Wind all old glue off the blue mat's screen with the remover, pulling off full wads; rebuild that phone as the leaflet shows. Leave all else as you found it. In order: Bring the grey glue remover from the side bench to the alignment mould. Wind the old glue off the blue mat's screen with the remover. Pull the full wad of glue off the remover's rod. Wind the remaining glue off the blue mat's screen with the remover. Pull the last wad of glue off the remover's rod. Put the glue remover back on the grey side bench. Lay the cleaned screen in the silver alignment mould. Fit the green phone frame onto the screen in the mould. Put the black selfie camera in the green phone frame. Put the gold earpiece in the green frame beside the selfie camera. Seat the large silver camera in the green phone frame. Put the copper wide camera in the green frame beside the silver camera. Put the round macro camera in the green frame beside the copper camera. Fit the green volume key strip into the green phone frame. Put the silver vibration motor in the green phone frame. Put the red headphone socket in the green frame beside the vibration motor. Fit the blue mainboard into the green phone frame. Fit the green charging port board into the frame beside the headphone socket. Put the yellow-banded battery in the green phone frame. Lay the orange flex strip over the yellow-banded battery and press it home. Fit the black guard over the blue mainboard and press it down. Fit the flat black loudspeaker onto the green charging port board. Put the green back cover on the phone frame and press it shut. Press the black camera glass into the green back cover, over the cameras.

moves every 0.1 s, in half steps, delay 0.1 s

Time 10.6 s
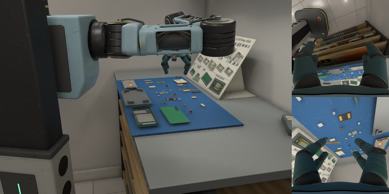C519 R537563518507591541402499519065t519459631i519541632m481541632r481459632e550518421 L381562550525597496516500599112t519566631i519434631m481434631r481566631e313524500

R611516412490504502500t500498500e469492430
R611518412489504501500e471494439
R611518412491504500500e473498448
R613516411491504500500e477496460
R613516411491504500500e481496469
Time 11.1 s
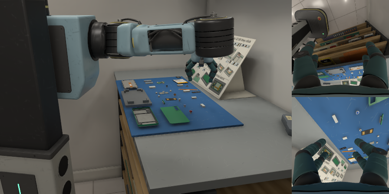C519 R560566500506594534402499522064t519459631i519540631m481540631r481460631e543516405 L381562550525597496516500599112t519566631i519434631m481434631r481566631e313524501

R612516409489504501500e485496478
R611516412489504501500e492500488
R611516412489504501500
R611516412489504501500
R611516412491504500500
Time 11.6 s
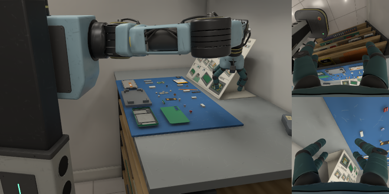C519 R583570482506596528403499524065t519459631i519540631m481540631r481460631e540516401 L381562550525597496516500599112t519566631i519434631m481434631r481566631e313524501

R611516412491504500500
R611518412491504500500
R611516412489504501500
R609518413489504501500
R607520417488504499500
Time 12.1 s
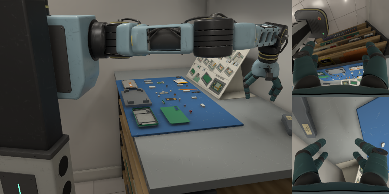C519 R606574464504597523403498526065t519459631i519540631m481540631r481460631e543516405 L381562550525597496516500599112t519566631i519434631m481434631r481566631e313524501

R597524423490504498500
R573532443
R545538463495502498500
R521530483
hold
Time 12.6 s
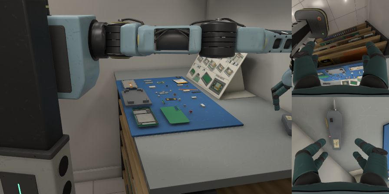C519 R624580449503598518404498528065t519459631i519540631m481540631r481460631e549519418 L381562550525597496516500599112t519566631i519434631m481434631r481566631e313524501

hold
hold
hold
hold
R501514497
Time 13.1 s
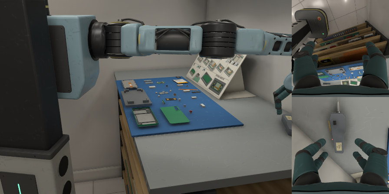C519 R625582449504599516404499528065t519459631i519540631m481540631r481460631e549520420 L381562550525597496516500599112t519566631i519434631m481434631r481566631e313524501

R505530496499498498500
R505548496
R505554496501496497500
R501552497
R501542497
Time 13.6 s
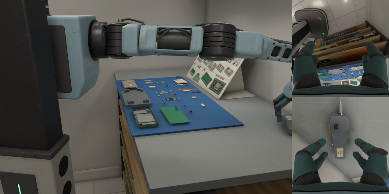C519 R626590448505599517404500527065t519459631i519540631m481540631r481460631e550522422 L381562550525597496516500599112t519566631i519434631m481434631r481566631e313524501

R499526498
hold
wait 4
R497498499
R496498500
hold
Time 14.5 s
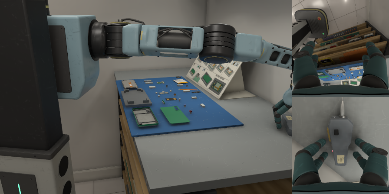C519 R627594448505598517404501526065t519459631i519540631m481540631r481460631e550523424 L381562550525597496516500599112t519566631i519434631m481434631r481566631e313524501

hold
hold
Rt500505500i500495501m500495501r500505501
hold
Rt500505500i500495500m500495500r500505500
Rt500505500i500495500m500495500r500505500
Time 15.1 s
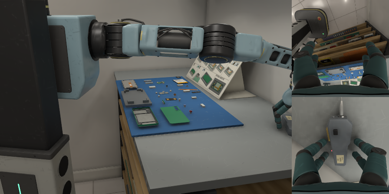C519 R626594448505598517404501526058t519463631i519537631m481537631r481463631e550523424 L381562550525597496516500599112t519566631i519434631m481434631r481566631e313524501

Rt500505500i500495500m500495500r500505500
Rt500505500i500495500m500495500r500505500
Rt500505500i500495500m500495500r500505500
Rt500505500i500495500m500495500r500505500
Rt500505500i500495500m500495500r500505500
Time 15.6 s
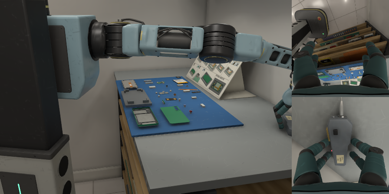C519 R626594448505598517404501526045t519470631i519531631m481531631r481469631e550523424 L381562550525597496516500599112t519566631i519434631m481434631r481566631e313524501

Rt500506500i500495500m500495500r500505500
Rt500506500i500494500m500494500r500506500
Rt500501500i500499500m500494500r500506500
Rt500502499i500498499m500499499r500501499
Rt500510497i500486496m500487496r500512496
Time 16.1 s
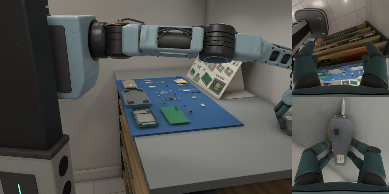C519 R626594448505598517404500526036t519476631i519527631m481525631r481475631e550523424 L381562550525597496516500599112t519566631i519434631m481434631r481566631e313524501

Rt500518494i500474491m500475491r500524491
Rt500523491i500466485m500467485r500532485
R497498499500500500500r500531486
hold
hold
Ri500467486
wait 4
R497494499
R497476499
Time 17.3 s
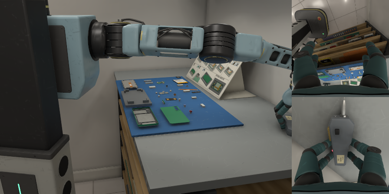C519 R626594448505598517404500526032t519478631i519526631m481524631r481478631e550523424 L381562550525597496516500599112t519566631i519434631m481434631r481566631e313524501

R497454499
R497428499
R490414502
R464416517
R433426536500498500500
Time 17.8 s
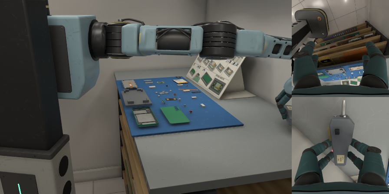C519 R626583449505598517403500526032t519478631i519526631m481524631r481478631e550521421 L381562550525597496516500599112t519566631i519434631m481434631r481566631e313524501

R405446552e465482417
R388464562e465486426
R378478569501496502500
R376484570
R374484571502496504500
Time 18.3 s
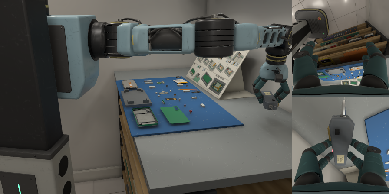C519 R607575460506599516403502525032t519478631i519526631m481524631r481478631e543517406 L381562550525597496517500599112t519566631i519434631m481434631r481566631e313524501

R373486569502496504500
R374486571
R374486571502496504500
R376486570
R374488571502496504500e507504510
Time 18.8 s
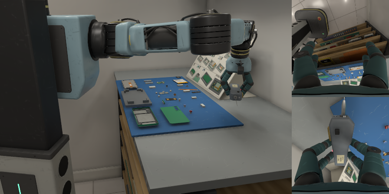C519 R582572475505598517403501523032t519478631i519526631m481524631r481478631e540514400 L381562550525597496516500599112t519566631i519434631m481434631r481566631e313524501

R374488571
R374486571499496503500
R375486568499496503500
R375486568
R375488568502496504500
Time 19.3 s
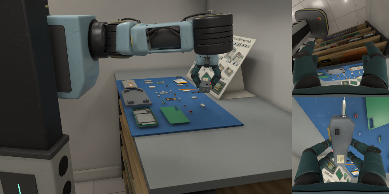C519 R558569490505599516402501521032t519478631i519526631m481524631r481478631e542514404 L381562550525597496516500599112t519566631i519434631m481434631r481566631e313524501

R374488571502496504500
R376486570
R376486570501496502500
R376486570
R377488567501496502500
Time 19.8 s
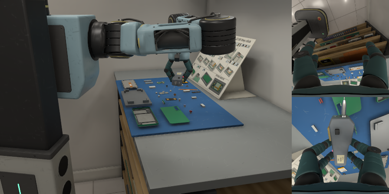C519 R533567504504599516402501519032t519478631i519526631m481524631r481478631e549516419 L381562550525597496516500599112t519566631i519434631m481434631r481566631e313524501

R382486564
R389486561501496502500
R409488550
R431492537e494514585
R458494520e494504549
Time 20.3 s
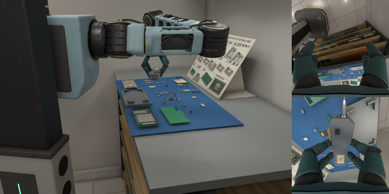C519 R511564517503599516401500517032t519478631i519526631m481524631r481478631e552522444 L381562550525597496516500599112t519566631i519434631m481434631r481566631e313524501

R479496508
hold
hold
hold
hold
hold
